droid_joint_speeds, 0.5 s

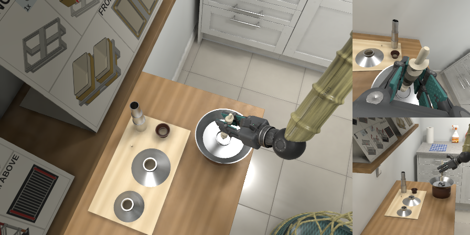R joints 136 21 34 130 -135 -64 -46, 726 -129 237, 80 -18 -57, -22 -98 0, 23. Torso joints 709. Camera 668 297 1196, 20 -35 -91, -90 -44 -2

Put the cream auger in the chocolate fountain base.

[-0.04, 0.00, -0.03, 0.00, -0.06, -0.01, 0.04, 1.00, 0.000]
